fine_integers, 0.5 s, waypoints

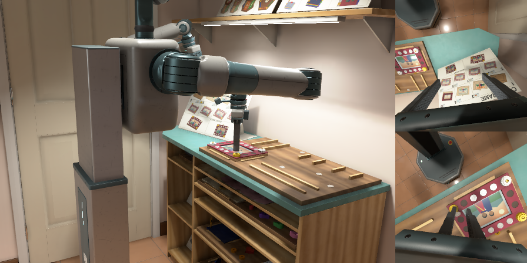R 473 36 68, 0 -1 -100, 61 79 -1, 31. L 525 465 314, 30 0 -95, 1 100 0, 128. Base. Camera -429 -1198 524, 48 84 -25, 87 -50 2
47268,3566,6830,10179,29720,-111,3102,52499,46523,31353,99,28400,-56,12800,0,0,0

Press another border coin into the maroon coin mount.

48753,1763,6574,14,31456,-66,3102,52500,46507,31360,98,28400,-58,12800,6,5,2
